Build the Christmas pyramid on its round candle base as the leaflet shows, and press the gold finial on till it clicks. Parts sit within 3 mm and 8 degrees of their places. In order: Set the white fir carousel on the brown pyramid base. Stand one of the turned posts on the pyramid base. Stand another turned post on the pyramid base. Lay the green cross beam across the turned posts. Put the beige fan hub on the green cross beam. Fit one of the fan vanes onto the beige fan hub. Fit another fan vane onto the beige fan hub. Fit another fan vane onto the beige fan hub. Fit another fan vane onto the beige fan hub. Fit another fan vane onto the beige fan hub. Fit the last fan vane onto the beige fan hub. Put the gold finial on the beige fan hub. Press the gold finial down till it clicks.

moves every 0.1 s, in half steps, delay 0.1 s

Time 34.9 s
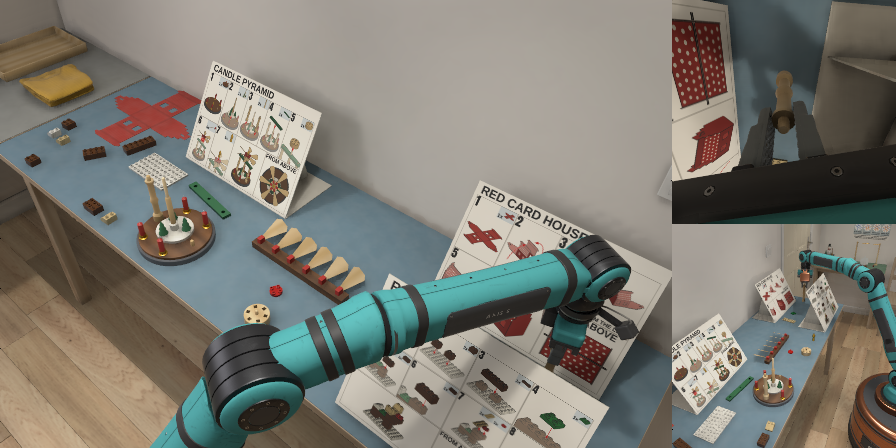C542 R598724414500600500461500408020

R345430580501496502500
R343438581
R339446582501496502500
R337452582
R336458585500496500500
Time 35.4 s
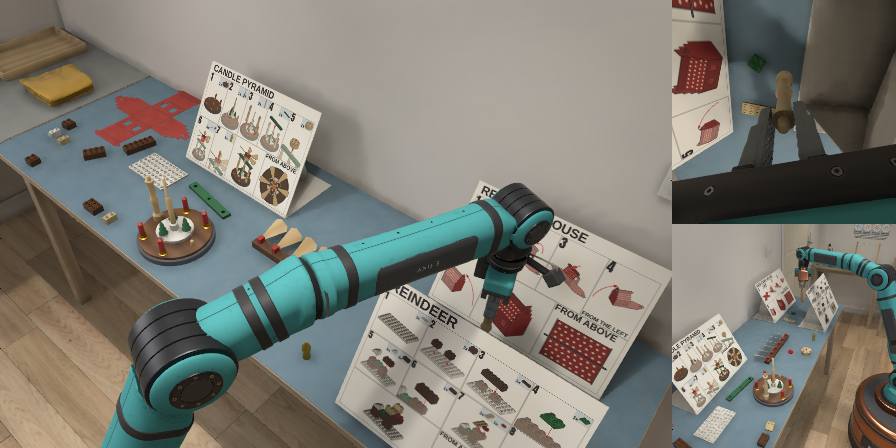C542 R569712430500600500463500407020

R336462585
R336468585503496501500
R336474585503496501500
R334480585503496501500
R335488587501496502500
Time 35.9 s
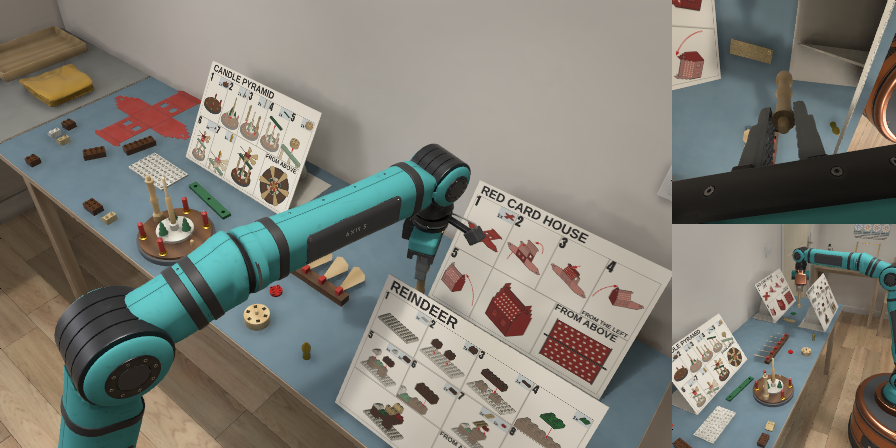C542 R538706447500600500465500406020

R333494588501496502500
R335502587501496502500
R333504588
R333506588502496499500
R333506588
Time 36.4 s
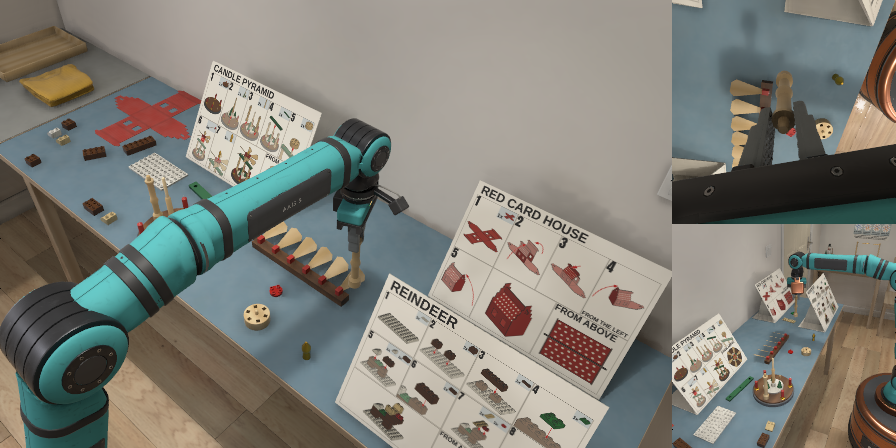C542 R507706464500600500467500406020

R335506587501496502500
R335506587501496502500
R335508587501494502500
R333508588
R333508588503496501500
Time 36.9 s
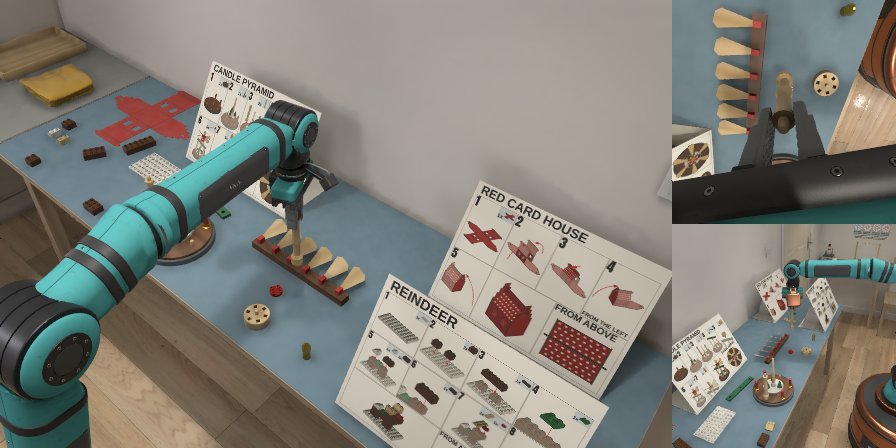C542 R476707481501600500470500405020

R333508588503496501500
R335508587
R335508587501496502500
R335508587501496502500
R335508587501496502500
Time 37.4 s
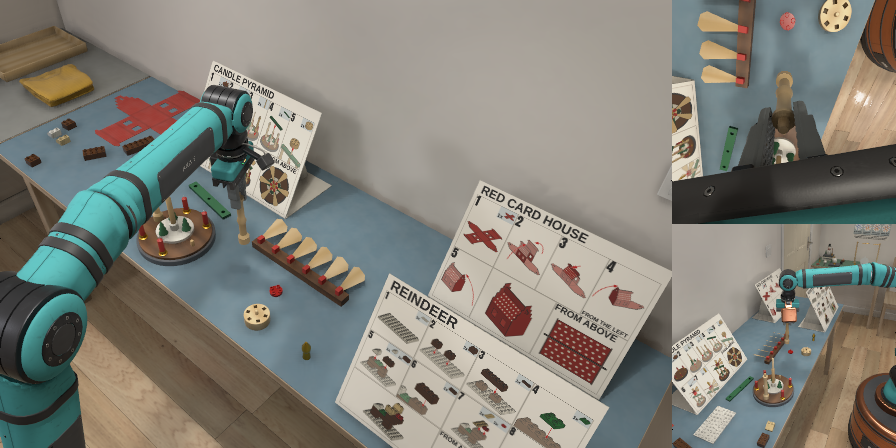C542 R444709499501600500472500404020

R336510587501496502500
R347518581501496502500
R363530572501496502500
R403540551
R442544531
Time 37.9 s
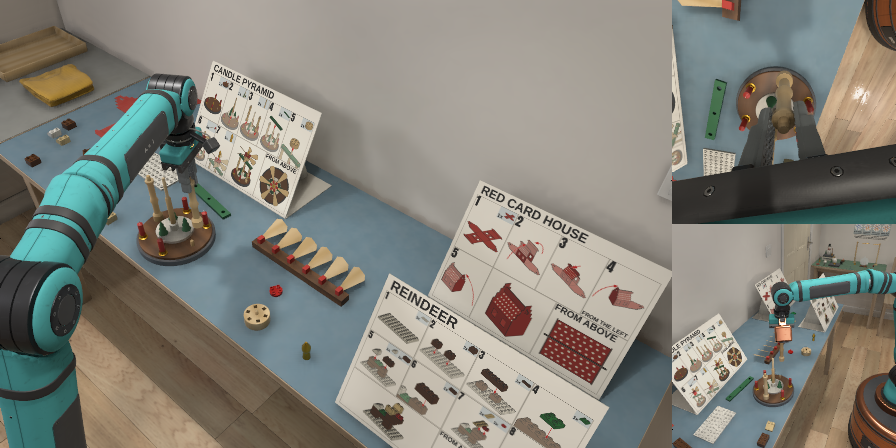C542 R415713515501600500475500403020

R475532514
R493518504
hold
hold
hold
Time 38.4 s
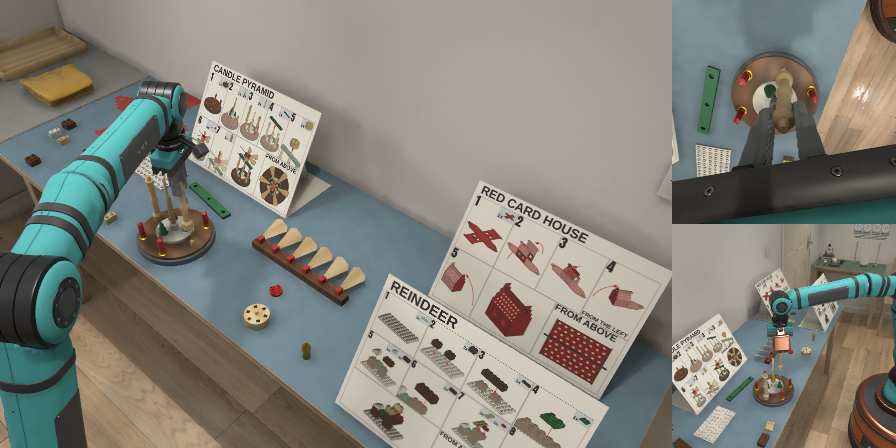C542 R410718518500600500475500403020

hold
hold
hold
R503498497
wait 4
R501508497502500499500
R502520499
R502540499
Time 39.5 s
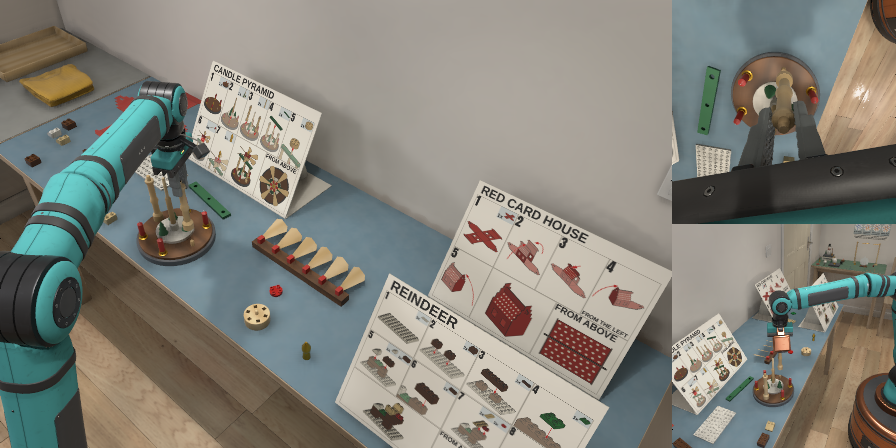C542 R410718518500600500475500403020

R502552499
R501556497
R501548497
R501538497
R499530498
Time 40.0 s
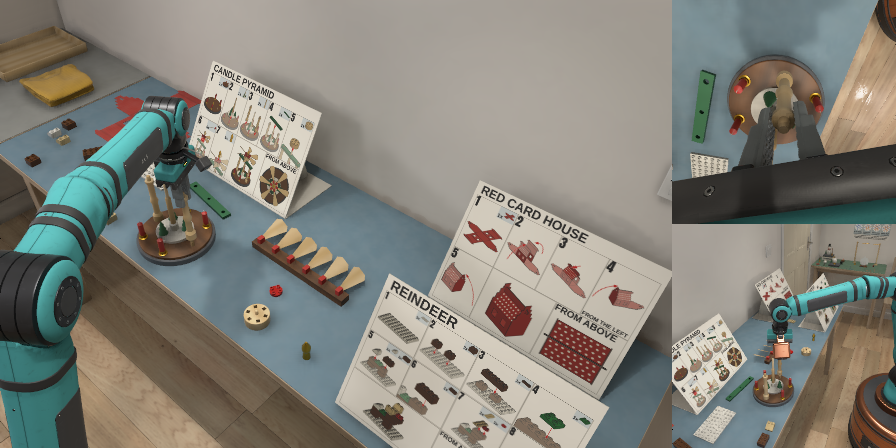C542 R410728518500600501475501403020

R499526498
R501522497
R501514497
hold
hold
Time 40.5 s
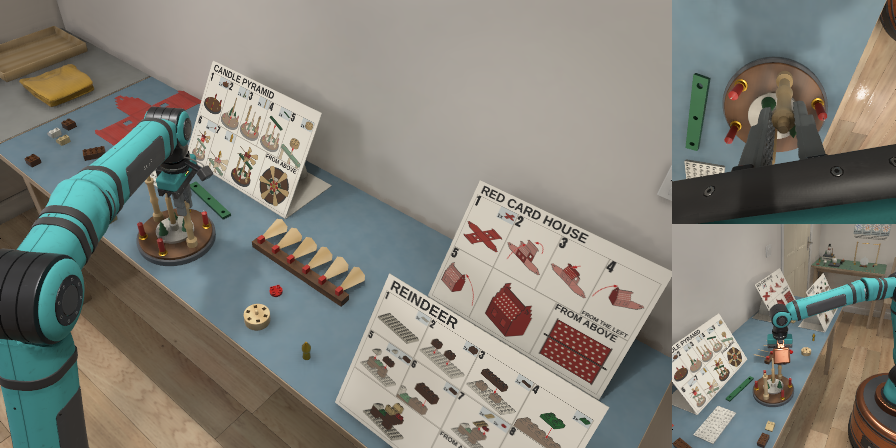C542 R410733518500600501475501403020

hold
R501498497500500500519
hold
hold
hold
